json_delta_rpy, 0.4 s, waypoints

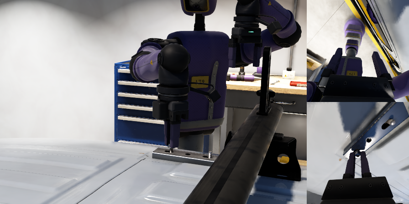R 465 -313 1042, 0 0 -100, 100 6 0, 12. L 327 -30 1191, 0 0 -100, 0 -100 0, 68. Camera 1215 -697 1295, -89 40 -20, 41 91 2

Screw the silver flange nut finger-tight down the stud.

{"right": {"position": {"x": -0.2, "y": 0.4, "z": 0.0}, "rotation": {"roll": -0.1, "pitch": 0.1, "yaw": -48.1}, "grip": 0.00}, "left": {"position": {"x": 0.4, "y": -0.2, "z": -0.1}, "rotation": {"roll": -0.1, "pitch": -0.1, "yaw": 0.0}}}
